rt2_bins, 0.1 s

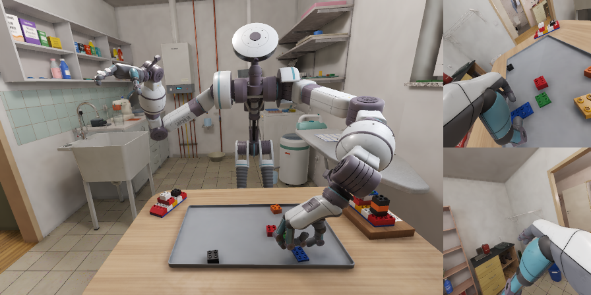R 567 -548 495, 82 20 -54, 45 -80 39, 119, tips 21 -14 152, 30 130 154, 6 130 155. L 882 89 26, 1 -3 -100, -24 97 -3, 25, tips 24 -27 133, 25 -89 135, 9 -54 93. Camera 1380 -53 482, -95 -12 -29, -11 99 -5

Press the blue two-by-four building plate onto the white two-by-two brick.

0 128 128 128 128 128 128 0 128 128 128 128 128 128 128 128 128 128 128 124 128 128 128 202 128 128 128 128 128 128 128 128 128
